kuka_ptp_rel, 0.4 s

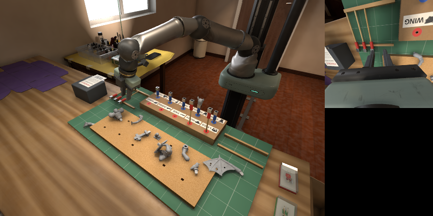R joints 35 65 36 40 -47 79 -5, 687 -348 73, -2 -25 -97, 10 96 -25, 24. Torso joints 449. Base. Camera 1122 138 491, -66 -44 -61, -56 83 0

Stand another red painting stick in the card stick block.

PTP_REL {A1 -1.22, A2 3.79, A3 -1.84, A4 -5.91, A5 -1.73, A6 -0.56, A7 -4.13}
